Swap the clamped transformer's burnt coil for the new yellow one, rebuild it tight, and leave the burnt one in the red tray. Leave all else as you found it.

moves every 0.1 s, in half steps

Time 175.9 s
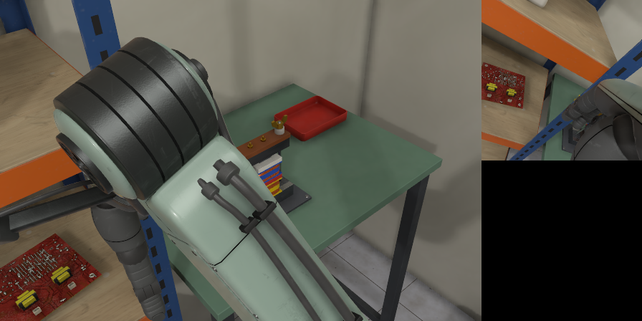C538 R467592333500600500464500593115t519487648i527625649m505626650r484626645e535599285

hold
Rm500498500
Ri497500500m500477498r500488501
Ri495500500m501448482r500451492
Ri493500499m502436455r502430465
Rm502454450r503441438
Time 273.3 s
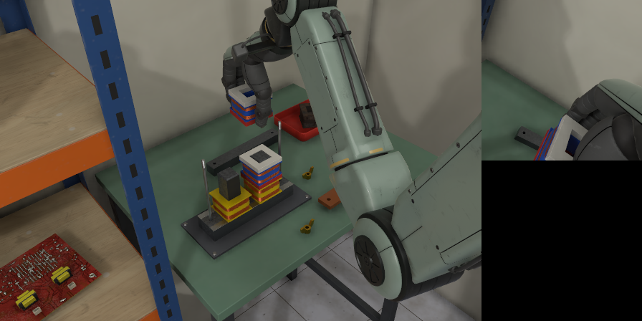C538 R494610428500600501447499585051t520521648i527591650m505591650r484589645e539603339

R456546425497486501500
R465554435497488501500
R474550450497490501500
R480538465500494500500
R488520482500496500500
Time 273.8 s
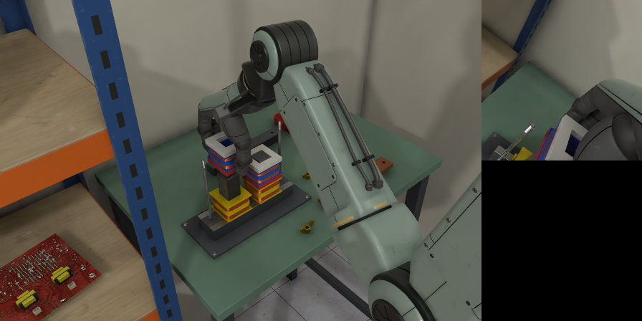C538 R485623412500600500439500579051t520521648i527591650m505591650r484589645e542608325

R496506494
hold
hold
R500510500
R498520499
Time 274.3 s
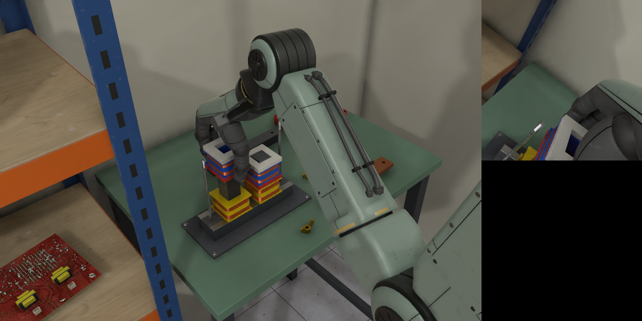C538 R485625411500600500438500578051t520521648i527591650m505591650r484589645e542609324

R501526498
R501526498
R500534500
R500544500
R500538500
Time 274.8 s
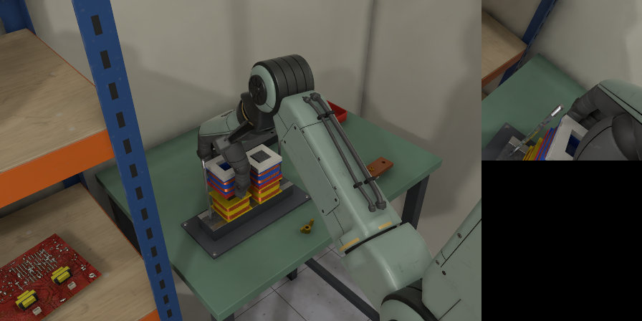C538 R485635411500600500438500578051t520521648i527591650m505591650r484589645e544610320

R500528500t499510499i500494499m500497500r501499500
R500514500t500503500i500498500m500499500r500499500
R501506498t500499500i500501500m500501500r500501500
hold
R500500500500502500500i500501500m500501500r500501500
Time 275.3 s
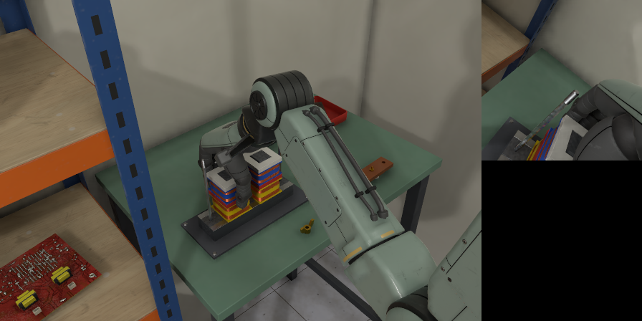C538 R485639411500600500438500578055t519519649i527592650m505593650r484590645e545610318

Rt500499500i500501500m500501500r500501500
R500500500500500500500t500497500i500503500m500503500r500503500
Rt500493500i500507500m500506500r500509500
Rt500494500m500506500r500509500
Rt500497500
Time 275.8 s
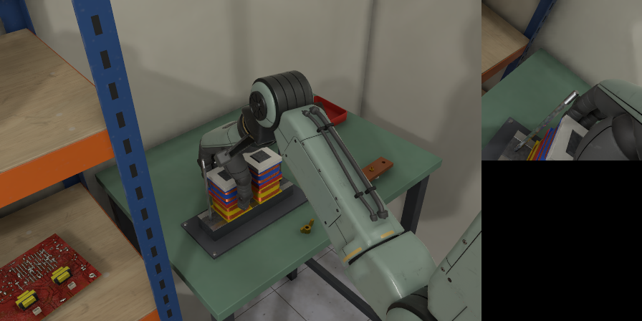C538 R484639411500600500438500579066t519513649i527598650m505598650r484598645e545610318

hold
R500490500
R500476500
R500458500
R500446500
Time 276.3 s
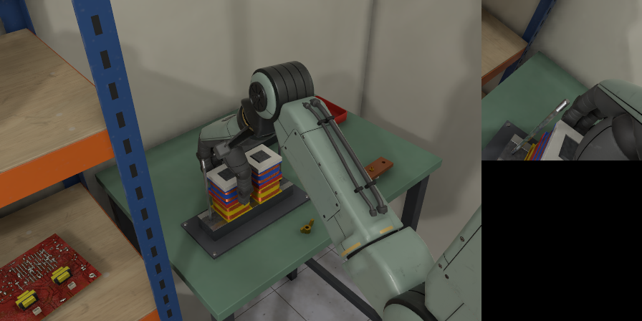C538 R485634411500600500438500579068t519513649i527599650m505599650r484600645e544610320

R500446500
R500456500
R500472500
hold
hold
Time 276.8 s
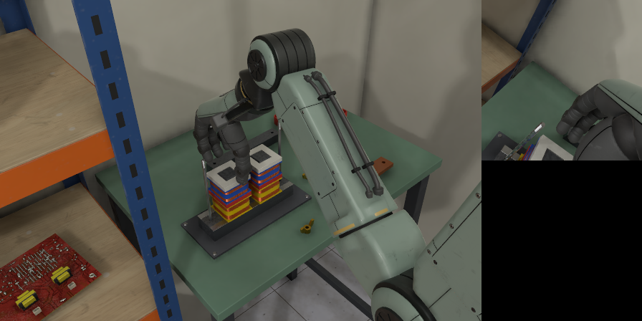C538 R485624411500600500438500579068t519513649i527599650m505600650r484600645e542609324

R500500500
Rt500499500i500502500
Rt500493501i501509501m500505500r500491498
Rt500484501i502514502m501514501r501465484
Rt500480499i503520499m502521500r502453460
Rt500482498i502513499m503520500r503461447
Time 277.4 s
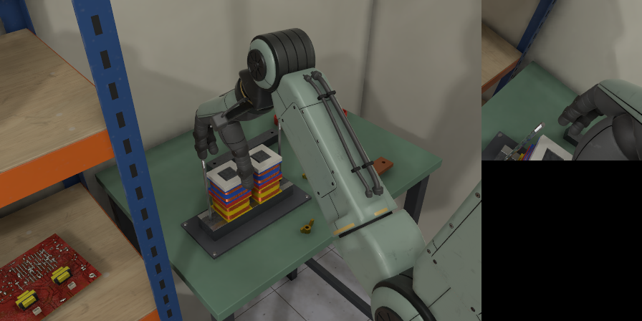C538 R485624411500600500438500579104t519495649i530618651m507617651r485556616e542609324

Ri501510498m502513499r502484454
hold
hold
R501498503t500504501i500499500r500500497
R502494510t500508502i500496501m500496500
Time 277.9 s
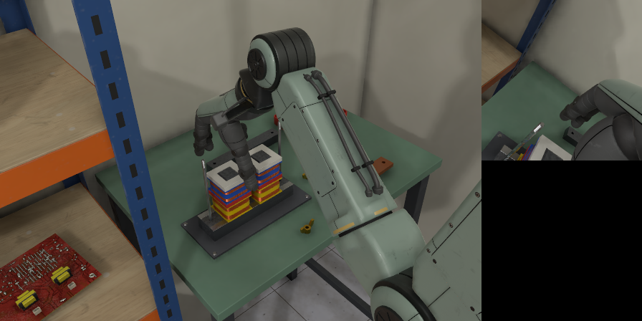C538 R485624411500600500438500579115t519489648i530622650m508626650r487548580e542609324

R502490520t500511501i500493500m500492500
R504488528t500511500i501494499m500490500
R504486532t500510500i501493499m500490500
R504484541t500509500i500493499m500490500
R506484548500498500500t500510500i500491500m500489500
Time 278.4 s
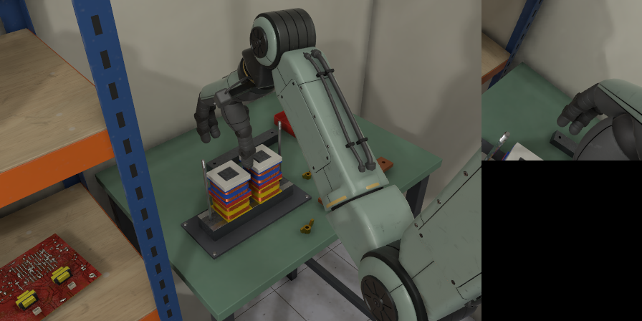C538 R486620420500600500438500578085t519506649i531609650m508610650r487548580e540606331

R506488553t500511500i500490500m500489500
R506492557t500510500i500490500m500489500
R507496560t500509500i500489500m500489500
R507500560502498501500t500508500i500489500m500489500
R508510558t500508500i500489500m500489500
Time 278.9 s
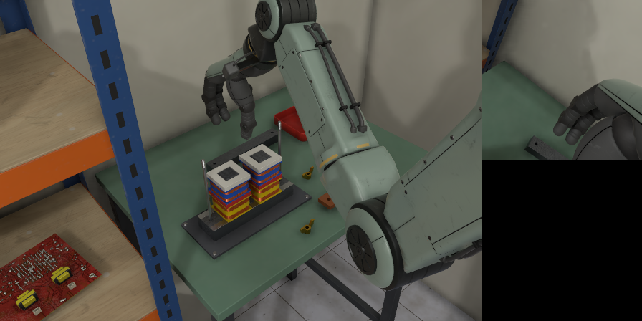C538 R487619435500600499437501577056t519519649i531594650m508594650r487548580e538601344

R507518555t500500499i500499500m500499500
R508524553t501505499i500497499m500497499r500500498
R507530551t501500500i500497500m500497500r500501500
R506538546t500503500r500500501
R505544539t500503500m500499500r500500501
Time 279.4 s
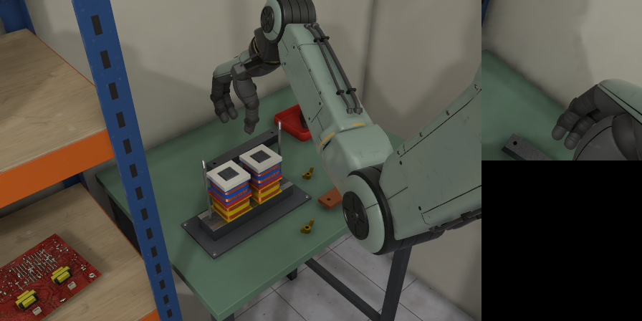C538 R490628451500600499437501577044t520524648i531587650m508587650r487549580e538597352

R504546536502498501500t499500500m500499500
R504548532t500501500i500499500m500499500
R505548530i500500499m501500500
R503544529i500501500
R502538525i500501500
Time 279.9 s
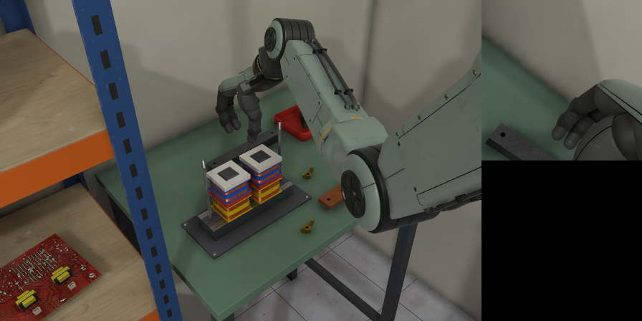C538 R491641459500600499436500577042t520525648i531587650m509587650r487548580e538593357

R502532520
R502526516m499500500
R502522512
R501512507
hold
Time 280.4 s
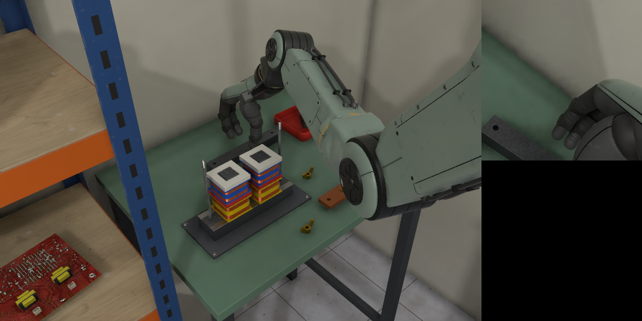C538 R491646463500600500436500577043t520525648i531587650m508587650r487548580e538591360

hold
hold
R500512500
R499526502
R500532500
R500530500t500501500i500498500m500498500
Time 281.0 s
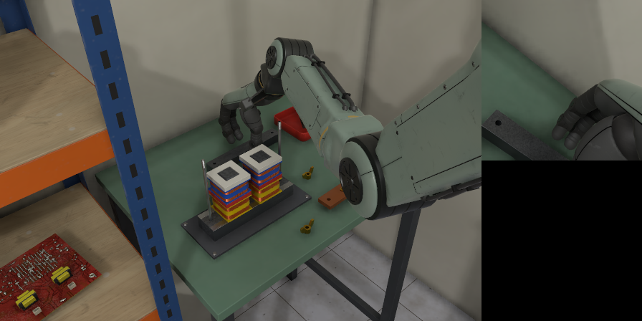C538 R491651463500600500436500577043t520525648i531587650m508587650r487548580e538591361

R500522500t500504500i500495500m500495500
R500512500
R500506500t500504500i500495500m500495500
R501506498t500503500i500495500m500495500
Rt500503500i500495500m500495500
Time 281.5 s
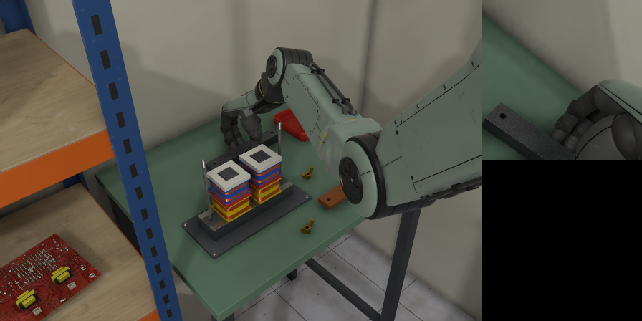C538 R491655463500600500436500577031t520530648i531580650m508580650r487548580e538591361

R500502500t500503500i500495500m500495500
Rt500504500i500499500m501500500
Rt500504500i500501500m500501500
Rt500505499i499496499m500496499
Rt501517495i498488497m499489496r500500497
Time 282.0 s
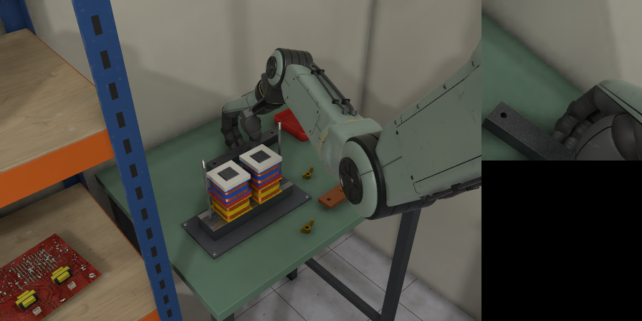C538 R491655463500600500436500577026t520534649i531578650m508578650r487548580e538591361

Rt503529490i498482494m499483493r500500496
Rt503532488i498482494m499482492
Rt504533488i498481494r500500497
Ri497482494r500500497
R501498498r500500497
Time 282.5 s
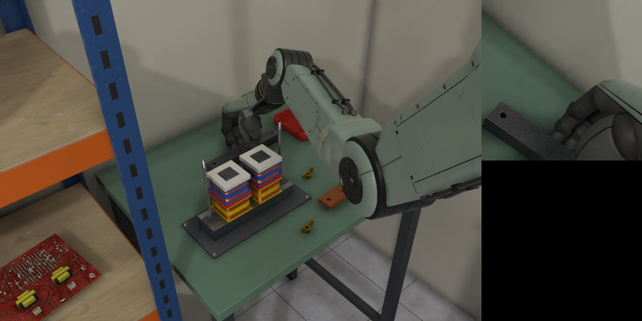C538 R491655463500600500436500577022t520535648i531576650m508576650r487549574e538591361

R501486498r500501497
R500470496r500501497
R500450489
R500436478t503533487r500501497
R500422459
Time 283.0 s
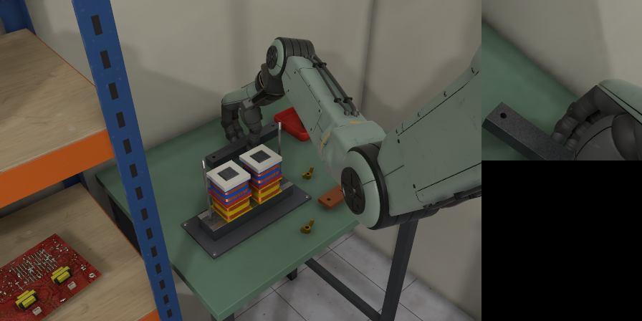C538 R491647460500600500436500577022t520535648i530576650m508576650r487550570e538594357

R499416445
R501416437r500501498
R502416434498502499500
R502416434
R501418431
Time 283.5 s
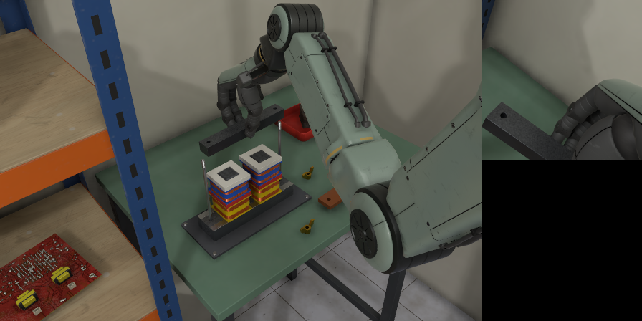C538 R492626444500600501437499578022t520535648i530576650m508576650r486551567e539600347

R499418430
R501418431498500499500
R503432427498502499500
R502448425
R502468434
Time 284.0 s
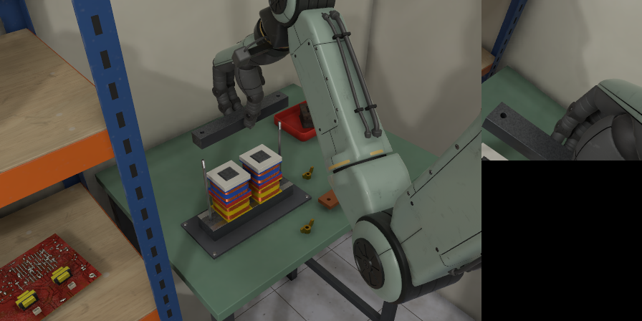C538 R492608424500600501438500578022t520535648i530576650m508576650r486551567e539603339

R501482451
R500492474
R499494491
hold
hold
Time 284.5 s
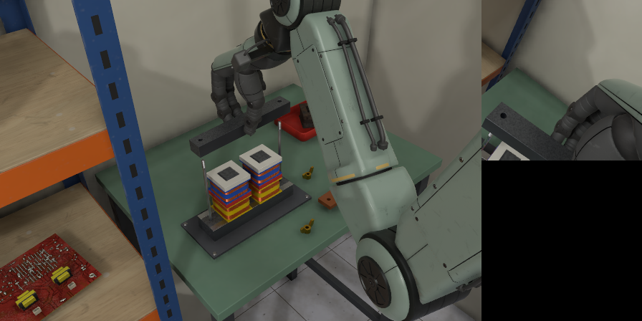C538 R492607417500600500437500578022t520535648i530576650m508576650r486551567e540605336

R500500500497502501500
R499508502497500503500
R499510502497500501500
R500510500
R501506498
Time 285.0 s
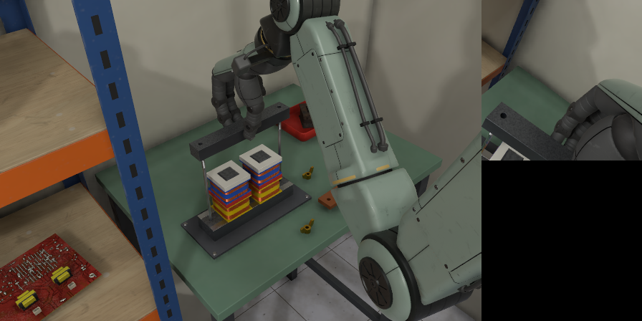C538 R492610417499600498438502578022t520535648i530576650m508576650r486551567e540605335

R501504498
R501502498
R501504498
R500506500
R501506498
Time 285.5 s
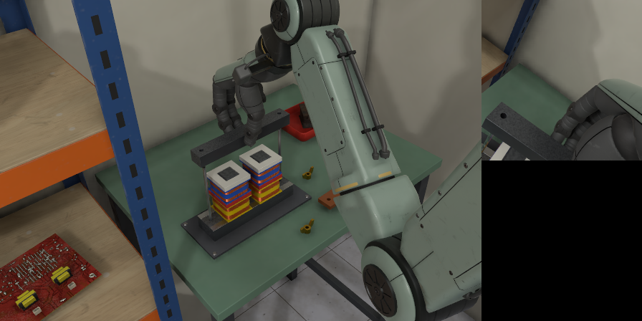C538 R492613417499600498438501578022t520535648i530576650m508576650r486551567e541606333

R501502498
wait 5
R501492498
hold
hold
hold
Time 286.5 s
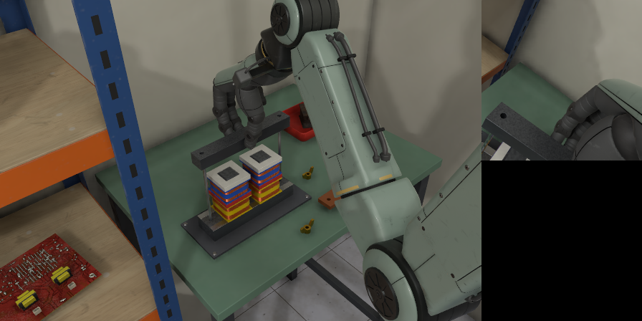C538 R492614417499600498438501578022t520535648i530576650m508576650r486551567e541606333

R501504498
R501518498
R501528498
R500530500
R503528499
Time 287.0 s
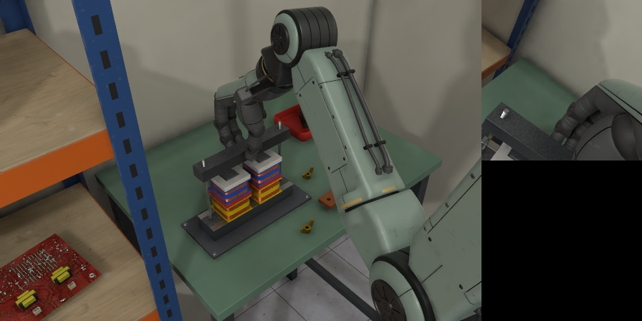C538 R492621417500600498438502578022t520535648i530576650m508576650r486551567e543607330

R503528499t502525491i499486495m500487495
R500516500502500501500t500509498i500495499m500496499
Rt500499500i499500500m499500500
R501498498i499501500m499501500
Ri499501500
Rt500500499i500501500m500501500
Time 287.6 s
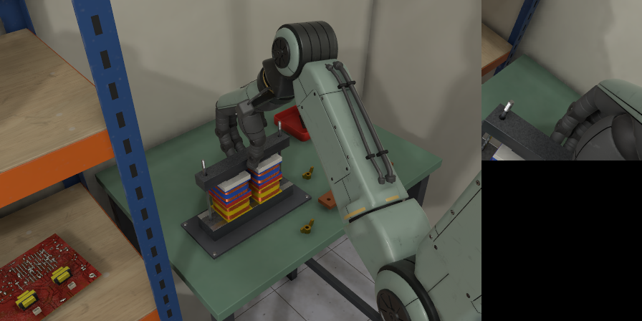C538 R492625417499600498438501578026t520532649i530578650m507578650r486551567e544608327

Rt500498500i500503500m500503500
Rt500494500i500507500m501507500r500499504
Rt500492500i500508499m501508499r500497507
Rt500495500r500498509
Ri501503500m500503500r500499507
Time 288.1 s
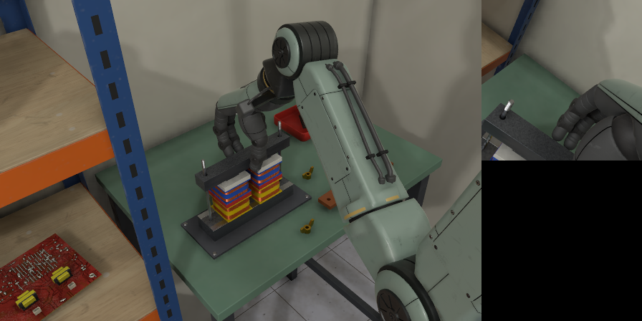C538 R492625417499600498438501578042t519525648i530586649m508586649r487549575e544608327

R500502500r500500505
Rr500500503
hold
Rr500500501
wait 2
R500482500t500499500i500501500m500501500
